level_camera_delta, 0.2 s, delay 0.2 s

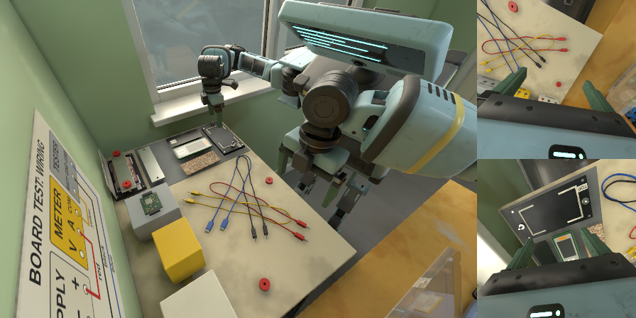R -96 487 754, 1 100 0, 41 0 -91, 90. L 142 372 307, 0 100 0, 67 0 -74, 110. Base. Camera 606, 0 69 72, 100 0 0

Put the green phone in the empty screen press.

R475506483500572501500 L500500500 B500500500
